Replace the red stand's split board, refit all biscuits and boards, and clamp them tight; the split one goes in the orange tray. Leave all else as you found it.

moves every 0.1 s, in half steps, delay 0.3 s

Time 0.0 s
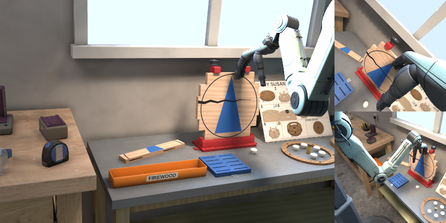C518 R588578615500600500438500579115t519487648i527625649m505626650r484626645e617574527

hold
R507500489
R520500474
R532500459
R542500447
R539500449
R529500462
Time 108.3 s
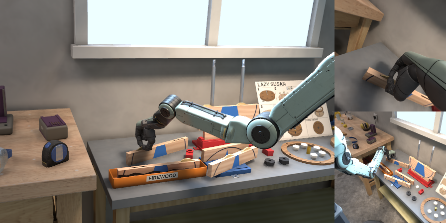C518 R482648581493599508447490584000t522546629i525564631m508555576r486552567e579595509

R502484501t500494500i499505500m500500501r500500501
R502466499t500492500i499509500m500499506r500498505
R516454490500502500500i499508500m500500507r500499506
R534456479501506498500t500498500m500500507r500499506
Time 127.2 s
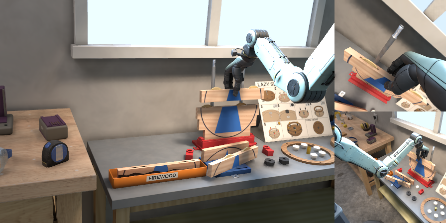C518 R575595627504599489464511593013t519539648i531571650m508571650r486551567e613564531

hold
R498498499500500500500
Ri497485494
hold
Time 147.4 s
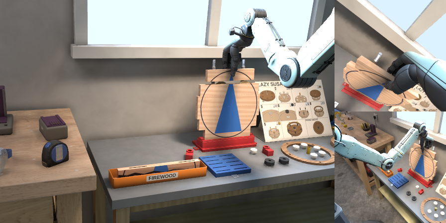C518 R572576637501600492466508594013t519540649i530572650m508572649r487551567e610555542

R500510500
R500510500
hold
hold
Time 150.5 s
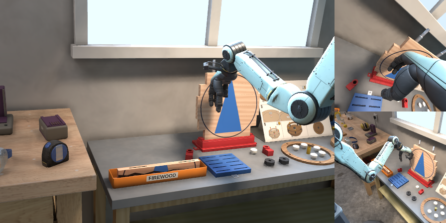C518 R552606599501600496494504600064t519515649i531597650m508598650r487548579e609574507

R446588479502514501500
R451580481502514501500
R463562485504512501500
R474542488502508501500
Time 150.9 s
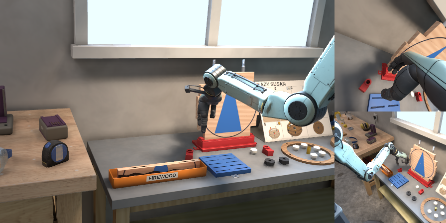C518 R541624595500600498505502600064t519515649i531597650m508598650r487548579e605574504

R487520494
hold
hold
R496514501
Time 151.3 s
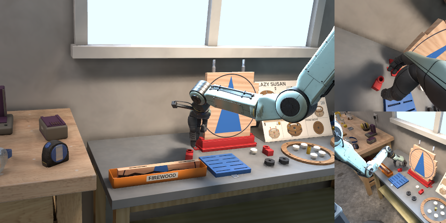C518 R532639591500600500514500599064t519515649i531597650m508598650r487548579e598571505

R491530503502502501500
R488540505
R489544503500502500500
R494546500
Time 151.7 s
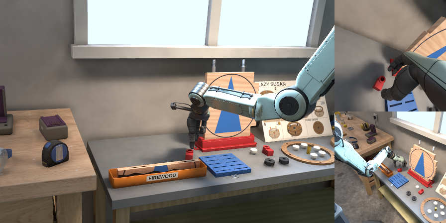C518 R532641591500600500514500599064t519515649i531597650m508598650r487548579e597571506

R498546499
R500528500
hold
hold
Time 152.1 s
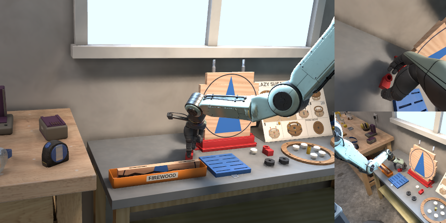C518 R530652592500600500515500599064t519515649i531597650m508598650r487548579e593568509

hold
Rt500503500i500498500m500498500
Rt500506500i500495500m500495500
Rt500509500i500492500m500492500
Rt500511500i500490500m500490500
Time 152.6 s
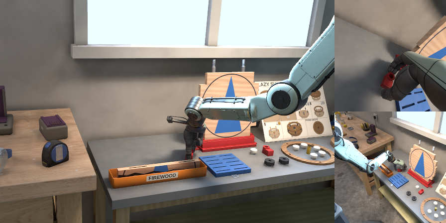C518 R530654592500600500515500599064t519515649i531597650m508598650r487548579e592568510

Rt500511500i500489500m500489500
Rt500497500i500489500m500489500
Rt500502499i500499499m500499499
Rt501511498i499499499m500499498r500500498
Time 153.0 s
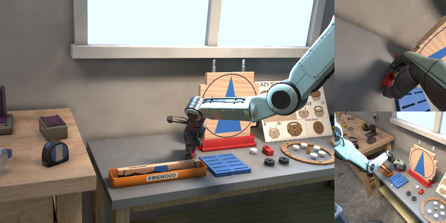C518 R530654592500600500515500599047t519523649i531589650m508590650r487548579e592568510

Rt502521496i499499499m500499498r500500496
Ri499495499m500495498
Ri499491499m500491498r500500497
R500492500t501515497i499490498r500500497
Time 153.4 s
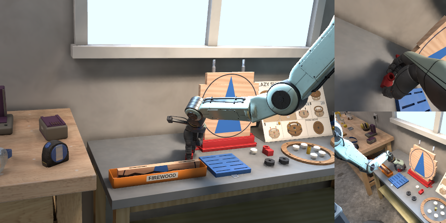C518 R530654592500600500515500599044t519523649i531586650m508586650r487548579e592568510

R500480500r500500497
R501458502r500501497
R503436503500498500500t501516497r500501497
R507414504500496500500
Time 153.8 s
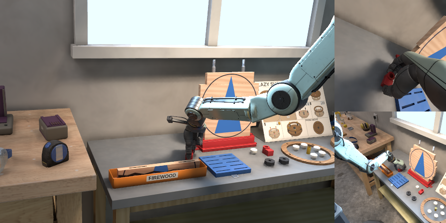C518 R530653592500600500515500599042t520526648i531587650m508587650r487549574e592568509

R512404508498494499500r500501497
R515400511498492499500
R515398511498492499500
R515398511498492499500r500502499
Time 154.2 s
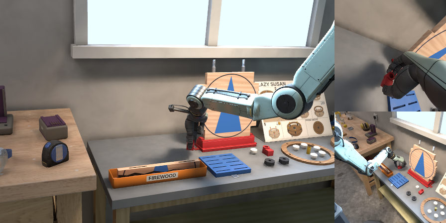C518 R530640592500600500514500599042t520526649i531586650m508587650r487550570e596570507

R515396511498492499500
R517396512496492499500
R517396513497492497500
R515396513499492498500
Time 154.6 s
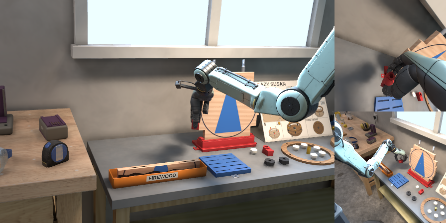C518 R534618595500600499508501600042t520525649i531586650m508586650r487551568e599571507

R515394513498494499500
R517396512498492499500
R517396513498492499500
R517398520496492499500
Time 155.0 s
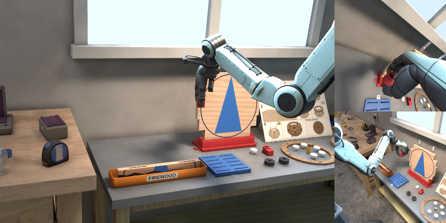C518 R537595597500600498502502600042t520525649i531586650m508586650r487552568e598569511

R518400529496488499500
R523408542496484499500
R526418558496482499500
R529440578496480499500
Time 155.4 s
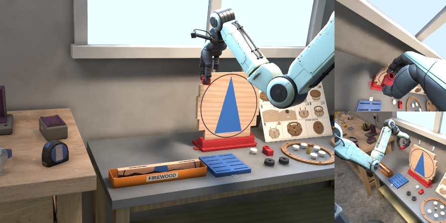C518 R541572600500600497496503600042t520525649i531586650m508586650r487552568e593564520

R529460590496476499500
R526480592496476501500
R524496587496480501500
R517504568498484499500
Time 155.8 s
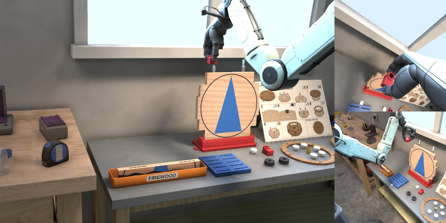C518 R546556610502600494484506599042t520525649i531586650m508586650r487552568e592554535

R511506545500488500500
R504504522
hold
hold
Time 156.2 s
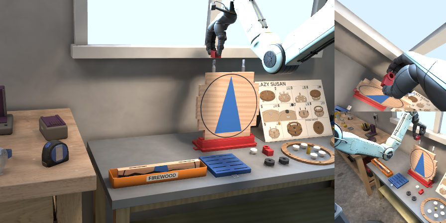C518 R552553631504599490467511594042t520525649i531586650m508586650r487552568e595544548

hold
R500512500
R502526499502500501500
R503532497
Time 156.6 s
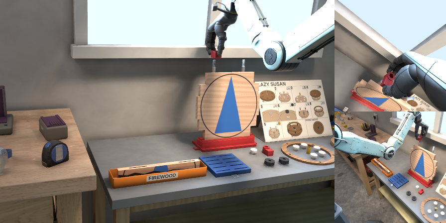C518 R553554634504599490464510593042t520525649i531586650m508586650r487552568e596543549

R501532496
R501536496
R502540494
R501538496
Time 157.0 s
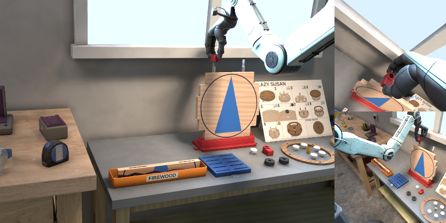C518 R553559633504600491464509593042t520525649i531586650m508586650r487552568e597546547

R501536496
R501520498
hold
hold
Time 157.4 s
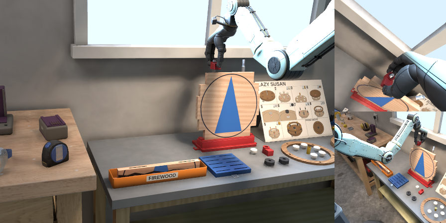C518 R553567632504600491464509593042t520525649i531586650m508586650r487552568e599550544

R500502500t500513498i499494499m500494498
Rt500504500i500498500m500498500
Rt500499500i500501500m500501500
R500500500
R499482502i500501500m500501500
R499462504t500499500i500501500m500501500
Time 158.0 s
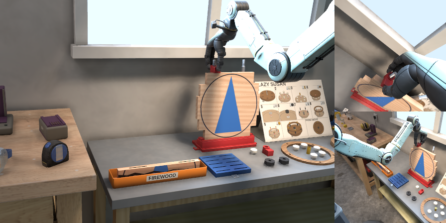C518 R553570632504600492464509593043t519524649i531586650m508587650r487552568e599551543

R499448504t500497500i500503500m500503500
R502444501t500494500i500507500m500506500r500498503
R513446485t500494500i500507500m500507500r500497507
R527452466r500497508
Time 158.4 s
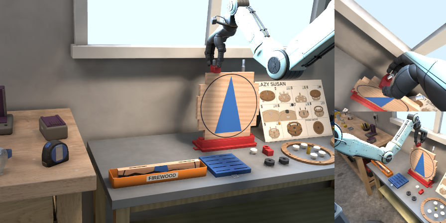C518 R553566633504600492464509593046t519523649i531588650m508588650r487552568e599549544

R545476443499500502500r500499507
R558500428r500499505
R563530429500498500500r500500503
R562554440502498501500r500500502
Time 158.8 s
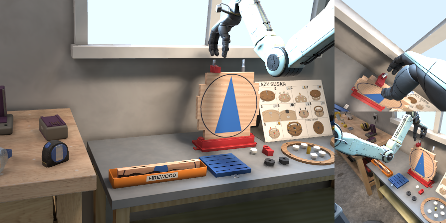C518 R557553628504600492464508593059t519517649i531595650m508596650r487549575e598547546

R556574452
R551584463
R549588469500498500500
R549588469502498501500
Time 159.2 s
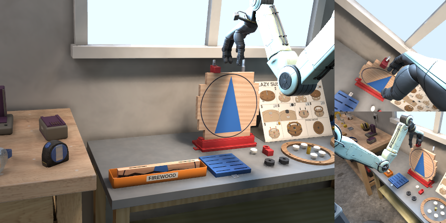C518 R571561614502600494464506593060t519516649i531595650m508596650r487549579e607560535

R549588469
R549586469502500501500
R549586469
R549588471502500501500
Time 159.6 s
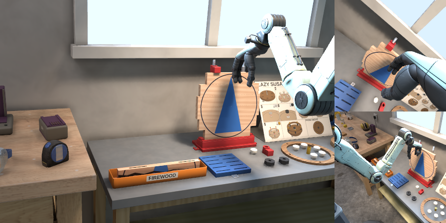C518 R582581607502600495463505593060t519516649i531595650m508596650r487549580e617571519

R549588471
R549586469502498501500
R549586469504498501500
R549586471
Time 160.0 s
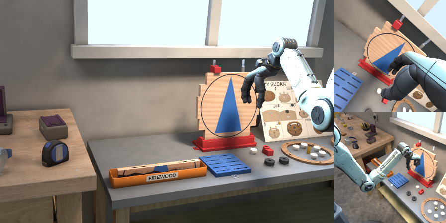C518 R591598601501600496462504593060t519516649i531595650m508596650r487549580e625577502

R549586471502500501500
R547584470504500501500
R547582470
R544576474502500499500
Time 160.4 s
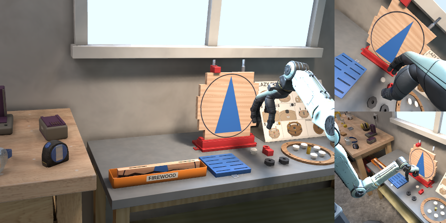C518 R603619594500600498461502592060t519516649i531595650m508596650r487549580e629580487

R531558480
R521538486502500501500
R512518493
R503506497
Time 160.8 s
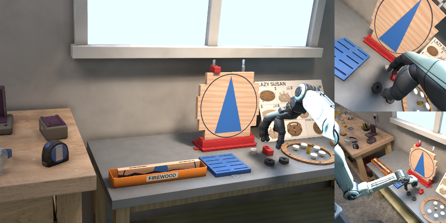C518 R613637587500600499461501592060t519516649i531595650m508596650r487549580e631581477

hold
hold
R494514498500498500500t500502500i500498500m500498500
R489532497500496500500t500503500i499499500
R487544494t501508499i499496500m500496499r500500498
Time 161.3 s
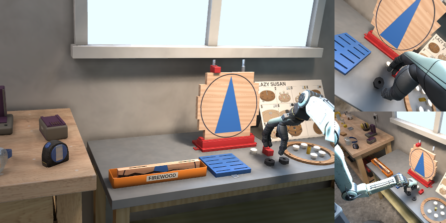C518 R615640586500600500461500592060t519516649i531595650m508596650r487549580e631581474

R489546495501496498500t500501500i500499500m500499500r500499500
R493546496r500500501
R496540499500500500500r500500501
R500524500
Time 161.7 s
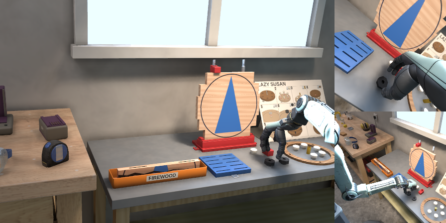C518 R613647585500600500459500591055t520520649i530594650m508594650r487549579e631581474

hold
hold
hold
Rt500502500i500498500m500498500
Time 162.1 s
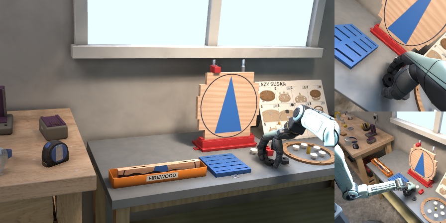C518 R612655585500600500458500591055t520519649i531593650m508593650r487548580e631581475

Rt500506500i500495500m500495500
Rt500509500i500492500m500491500
Rt500511500i500490500m500490500
Rt500511500i500489500m500489500
Rt500500499i499500500m500499500
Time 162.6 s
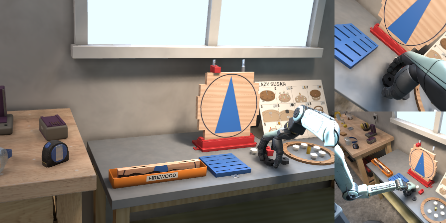C518 R613655585500600500458500591051t520521649i531591650m508591650r487548580e631581475

Rt501506498i499499499m500498498r500500498
Rt501514496i499497498m500496497r500500496
Rt501516496i500494498m500494497
R500492500t501515497i499492499m499492498r500500496
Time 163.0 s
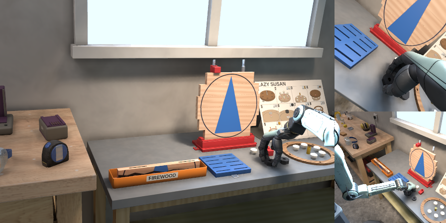C518 R613655585500600500458500591037t519527649i531583650m508583651r487548580e631581475

R498480501r500500497
R495458503r500500497
R492438506r500501497
R481422515498498499500
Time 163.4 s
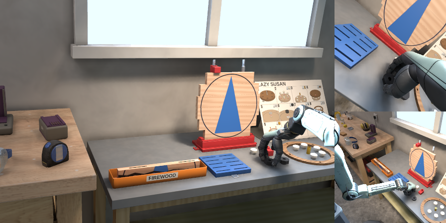C518 R613654585500600500458500591035t520530648i531584650m508584649r487548575e631581475

R468414522t501515497r500501497
R460412528498496499500
R457412531496496499500r500501497
R457412533
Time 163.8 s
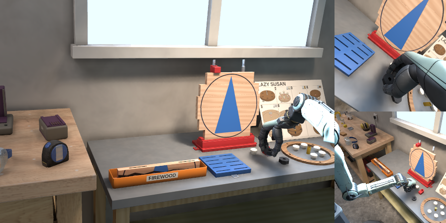C518 R610641587500600500458500591035t520529648i530584650m507583650r487549571e631581475

R455410532498496501500
R455410530498496501500r500501499
R457410531496496499500
R457412531
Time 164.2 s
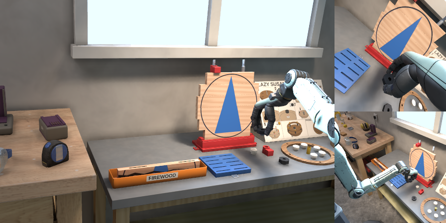C518 R601622593501600498456502590035t520529648i530584650m507583650r487550568e630580485

R457412531498498501500
R457412531498496501500
R457410531498496499500
R455410530498496499500
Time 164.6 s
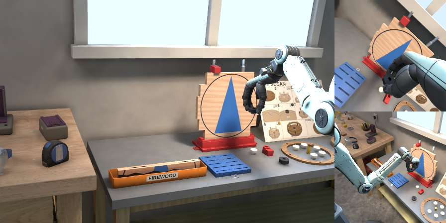C518 R591602600502600497454504589035t520529648i530584650m507583650r487551567e626578500

R457410531496496499500
R457410533
R455412532498498499500
R451416537498496501500t500515497i500492498
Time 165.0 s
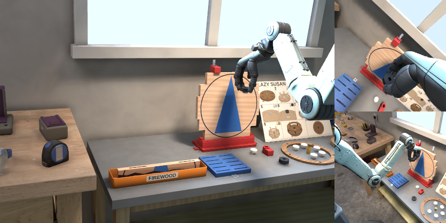C518 R582582606502600495452505587035t520529648i530584650m507583650r487551567e619572517

R449424545498496501500
R443440556498496499500
R438458565
R439480571498498499500
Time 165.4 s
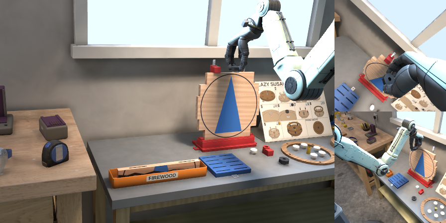C518 R573565613503600493450507586035t520529648i530584650m507583650r487551567e611561535

R443498570
R458508554502498501500
R474512536
R488508519
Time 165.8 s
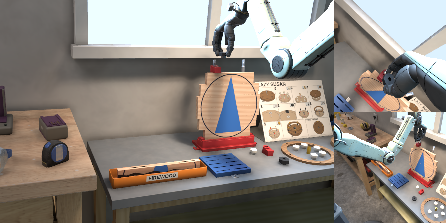C518 R558553628504599490448510585034t518529648i531583650m507583650r487551567e602547548

R496504505501500502500
hold
hold
hold
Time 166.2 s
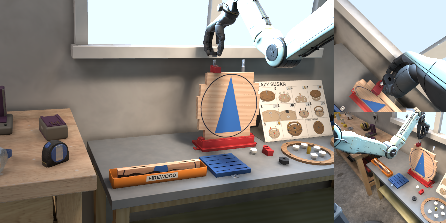C518 R552555637504599490447511584034t518529648i531583650m507583650r487551567e598540553

R501504498
R503508497499500502500
R503512497499500504500t503515497i498492498m501493498
R502512499
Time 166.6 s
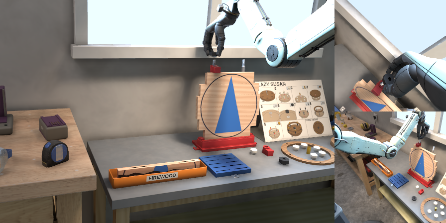C518 R551555637503599490447510584034t518529648i531583650m507583650r487551567e599540552

R501510498
R501510498t502513497i499493498m500495498
R501512498t501510498i499494499m500496499
R501510498
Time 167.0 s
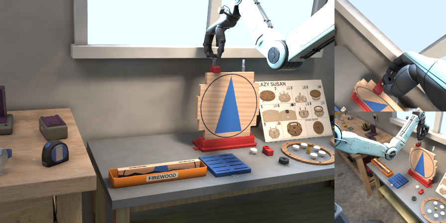C518 R552557636502599490446509584035t519529649i531583650m508583650r487551567e600542551

R501510498
R501512498
R501512498
R500508500
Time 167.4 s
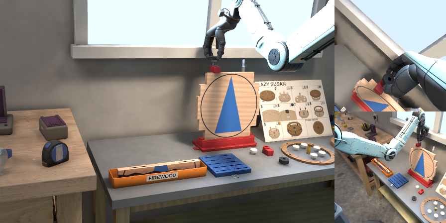C518 R552559636502599490446509584035t519529649i531584650m508583650r487551567e600543551

hold
R499502498t502512497m500495498
Rt502510498
Rt502511497
